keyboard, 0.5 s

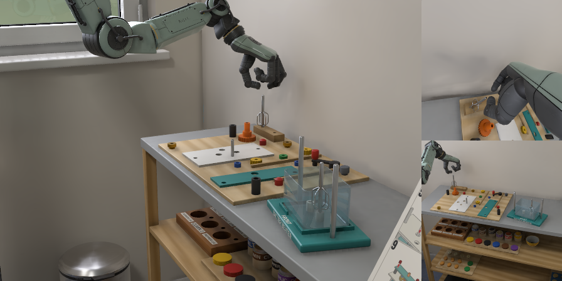R 148 337 1669, 7 100 -2, 96 -7 -27, 7, tips 22 38 128, 24 75 131, 8 53 89, -14 48 80. Camera 477, 0 28 96, 100 1 0

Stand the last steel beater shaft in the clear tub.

> a1 w2 e1
